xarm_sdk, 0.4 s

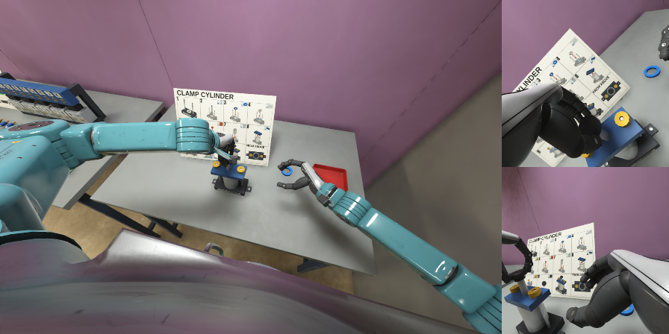R 426 -7 155, 1 87 -50, 98 9 19, 46, tips 15 16 124, 21 77 125, 4 77 125. L 426 184 188, 0 0 -100, -100 -1 0, 34, tips 16 -24 124, 21 -73 125, 4 -73 125. Base. Head 14 54. Camera 103 18 633, 57 14 -81, 25 -97 0
right.set_servo_cartesian([425.9, -7.2, 154.7, 159.1, -57.6, 113.4])
right.set_gripper_position(408)
right.move_thumb(15.3, 16.1, 124.3)
right.move_index(21.0, 77.4, 125.3)
right.move_middle(4.2, 77.1, 124.9)
left.set_servo_cartesian([426.5, 183.8, 187.9, 180.0, -0.1, -89.7])
left.set_gripper_position(297)
left.move_thumb(15.6, -24.3, 123.9)
left.move_index(20.9, -72.6, 125.0)
left.move_middle(3.7, -73.1, 124.7)
base.move(0.0, 0.0, 0.0)
head.move(14.3, 54.3)

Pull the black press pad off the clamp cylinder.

right.set_servo_cartesian([425.9, -7.2, 154.7, 159.1, -57.6, 113.5])
right.set_gripper_position(405)
right.move_thumb(15.3, 15.8, 124.4)
right.move_index(21.0, 77.7, 125.4)
right.move_middle(4.2, 76.8, 125.5)
left.set_servo_cartesian([409.5, 210.9, 229.8, 180.1, -0.1, -89.7])
left.set_gripper_position(168)
left.move_thumb(18.6, -54.7, 113.1)
left.move_index(20.8, -51.0, 119.1)
left.move_middle(4.2, -61.5, 121.9)
base.move(-0.3, -0.2, 0.0)
